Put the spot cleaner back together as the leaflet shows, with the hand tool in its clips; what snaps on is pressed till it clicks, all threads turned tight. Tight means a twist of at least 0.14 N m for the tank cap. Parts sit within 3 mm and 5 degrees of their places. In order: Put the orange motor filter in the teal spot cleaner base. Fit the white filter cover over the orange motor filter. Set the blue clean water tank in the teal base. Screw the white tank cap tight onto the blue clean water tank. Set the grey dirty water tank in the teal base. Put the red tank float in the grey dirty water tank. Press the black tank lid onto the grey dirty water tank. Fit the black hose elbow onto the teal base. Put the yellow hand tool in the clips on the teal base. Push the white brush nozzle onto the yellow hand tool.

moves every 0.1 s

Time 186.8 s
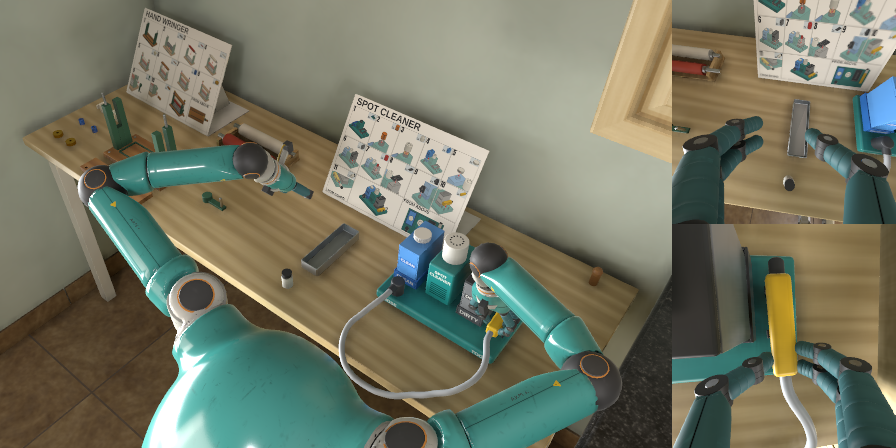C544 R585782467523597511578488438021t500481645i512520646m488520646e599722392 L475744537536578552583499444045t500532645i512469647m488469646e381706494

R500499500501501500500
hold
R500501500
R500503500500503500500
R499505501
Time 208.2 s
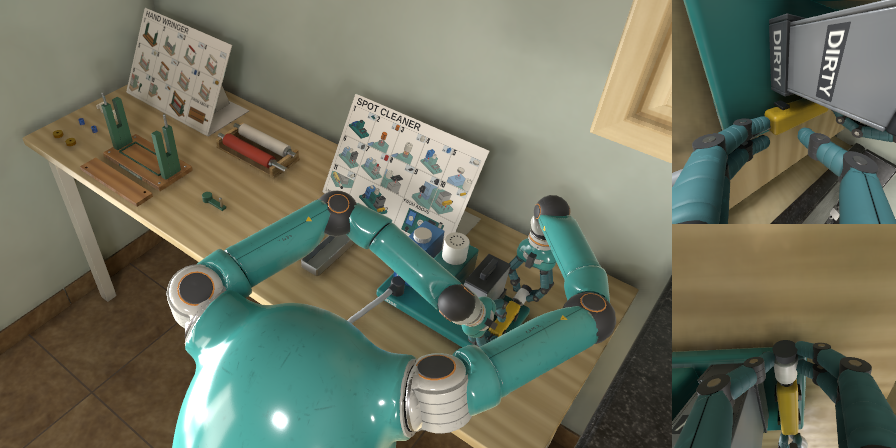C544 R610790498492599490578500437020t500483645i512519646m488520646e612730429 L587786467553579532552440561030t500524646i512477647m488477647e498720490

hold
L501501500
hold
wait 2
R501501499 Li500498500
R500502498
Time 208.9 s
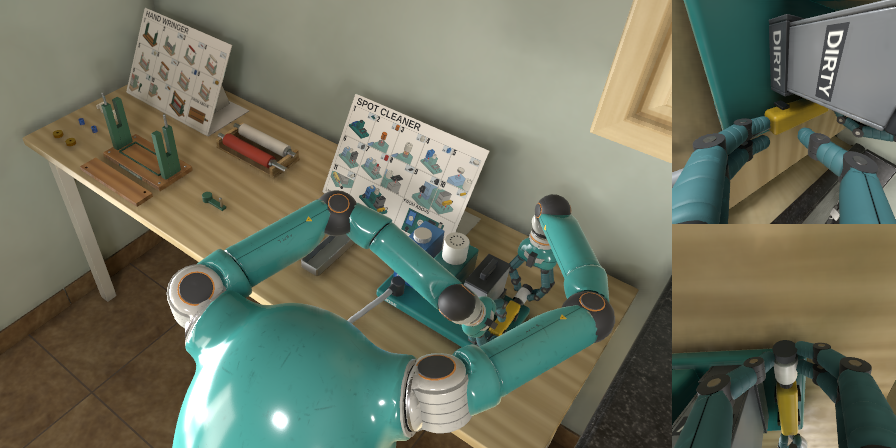C544 R611790499492599490578500437020t500482645i512519646m488520646e612730430 L587786467553579532552440561030t500524646i512477647m488477647e498719490

R499504497501500500500
R500505498
R501506499
R500507499
R500507499498499501500
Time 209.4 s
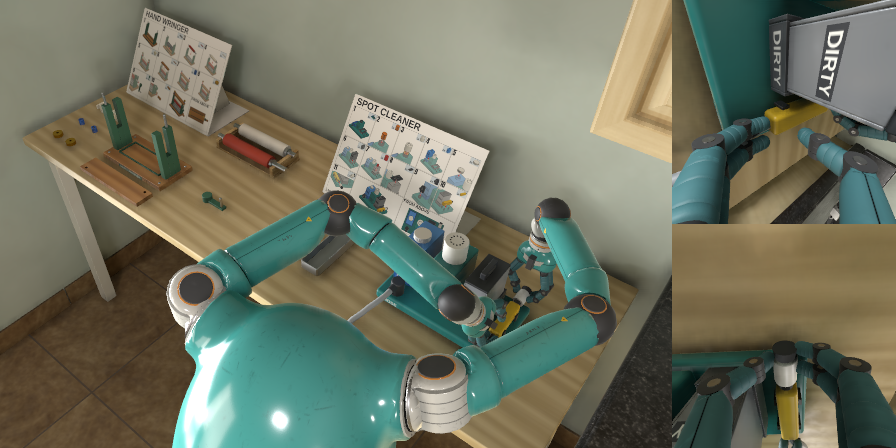C544 R611792498492599491578501437020t500482645i512519646m488519645e613730429 L587786467553579532552440561030t500524646i512477646m488477647e498719490

R500506499495499503500 Li500499501
R500506498493500505500
R500506498493500505500
R499505497493500505500 Li500498501
R498505497493499505500
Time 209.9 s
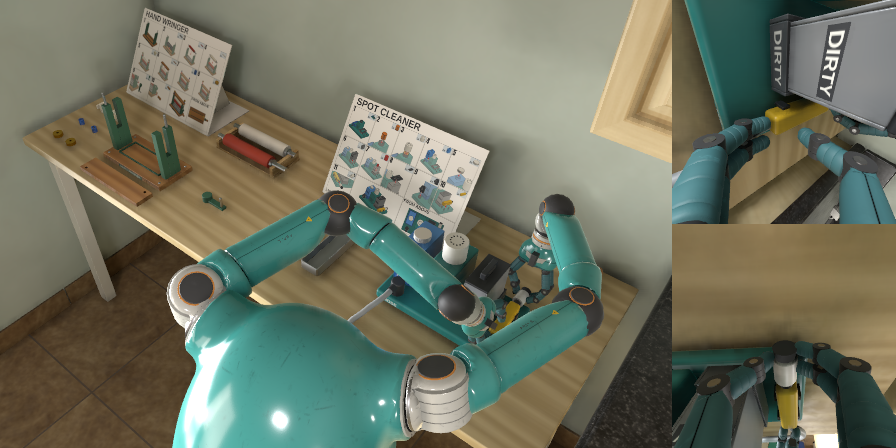C544 R611793498483597481578501437020t500482645i512519646m488519645e609732436 L587786467553579532552440561029t500524646i512477647m488477647e498720490

R497505496494499505500
R496504494
hold
R498503496499500500500
hold
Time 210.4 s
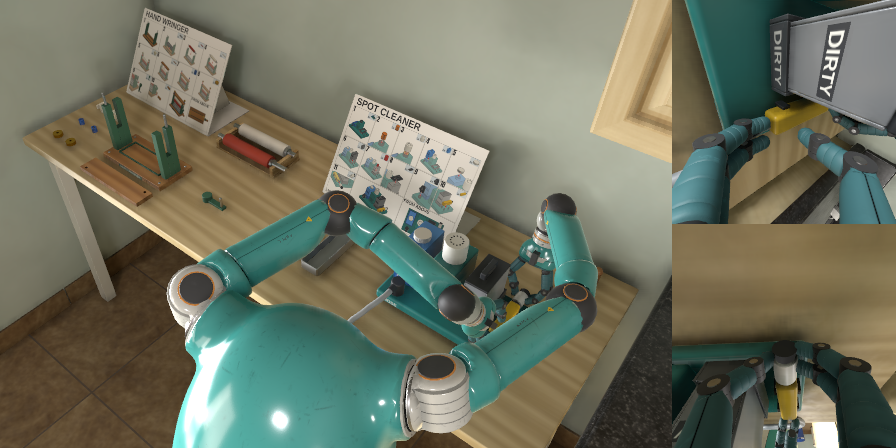C544 R610793497480595476578501437020t500482645i512519646m488519645e607733438 L587786467553579532552440561030t500524646i512477647m488477647e498719490

hold
R498503496 L502501502
R497503494 L503502504
R496503493 L504502505
R495503492 L505503506
R495503492 L505504507
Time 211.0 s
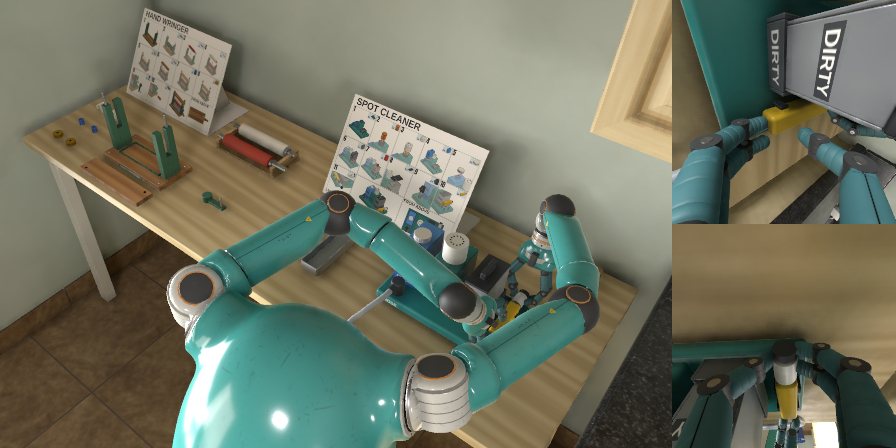C544 R609793496480595477578501437020t500482645i512519646m488519645e609733436 L588786468553579531553441561031t500524646i512475647m488477647e498720490

R496503493 L505505508
R496503493t500534479i500475489m500475489 L506506508i500503501
Li500504501
Li500505501
Li500506501
Li500506501
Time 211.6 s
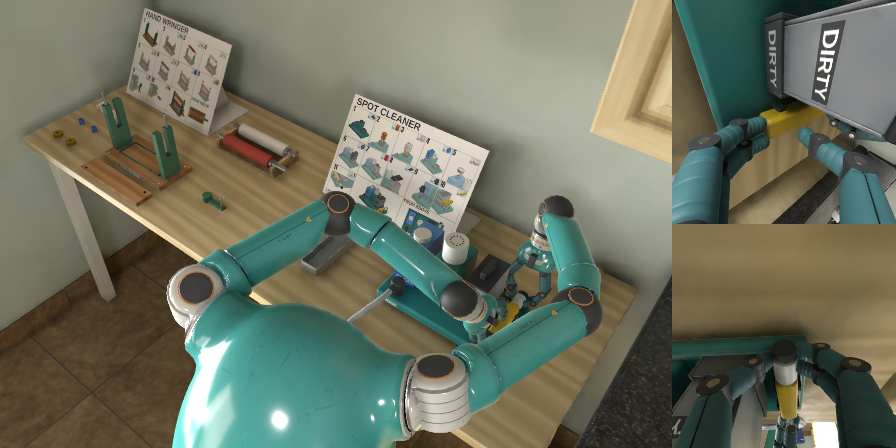C544 R608793495480595477578501437020t500482645i512518645m488519645e609733435 L588786469552580531553442561032t500524646i512473646m488477647e498720490

R498503495 L502502503i500507501
R499503496499500500500 L498499499i500507501
R500503498 L495494497i500508500
R501503500500500499500 L493486496
R501503501 L492479496
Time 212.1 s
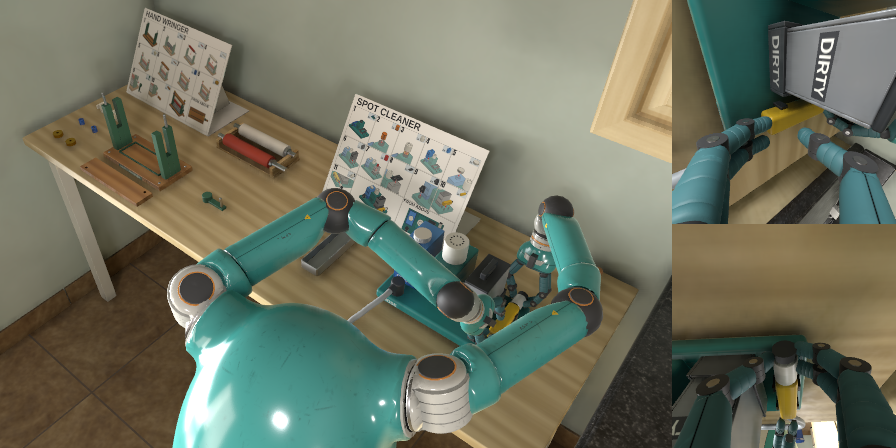C544 R608793495480595476578500438020t500482645i512518645m488519645e609733435 L586784467553579532552441561029t500524646i512479647m488477647e497718491

R502503501500500499500 L492477496i500499499
L493479496i500496500
L493479497i500496500
L494484498
L497493499
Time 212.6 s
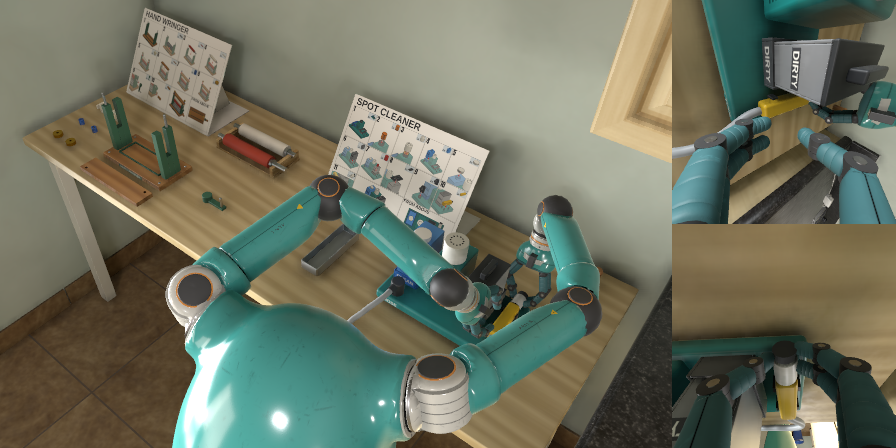C544 R608793495481595476578500438020t500482645i512519645m488519645e609733436 L581772465553578532552440561029t500524646i512478647m488477647e494711492

hold
L501500501
hold
hold
hold
L501501501
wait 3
R501500500500500500500
hold
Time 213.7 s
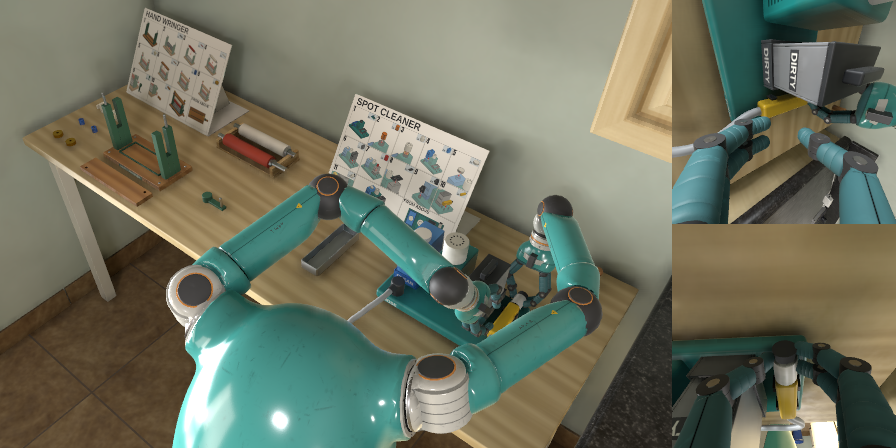C544 R608793495481595476578500438020t500482645i512519645m488519645e609733436 L581771465553578532552440561030t500524646i512478647m488477647e494711493

L501500500
hold
R500500500
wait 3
Rt500527487i500480493m500480493 L499486501501503504500m500501500
Rt500510497i500493498m500493498 L497471502502507509500
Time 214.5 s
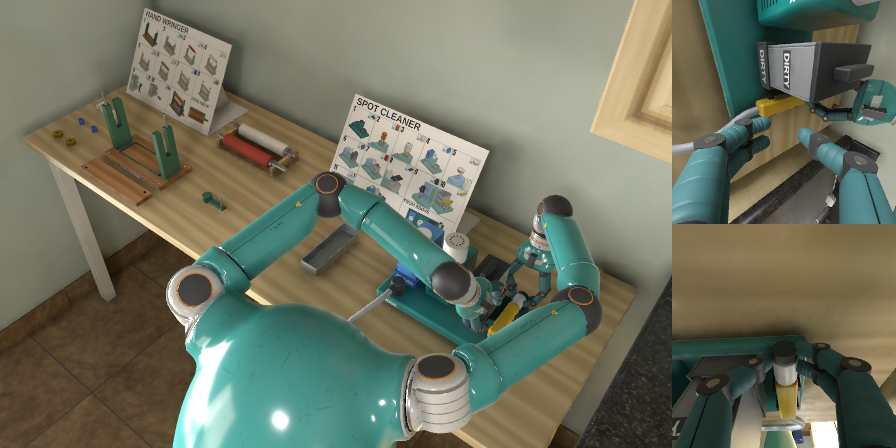C544 R608793495481595476578500438020t500482645i512519646m488519645e609733435 L581769466552579532555441559029t500524646i512477647m488477647e494709492

Rt500499500i500501500m500501500 L488464508504511513500
Rt500498500i500502500m500502500 L477464515507513515500
Rt500498499i500503500m500503500 L467472521509513515500
Rt500497499i500504500m500504500 L461482525510513514500
Ri500503500 L458489527510512512500
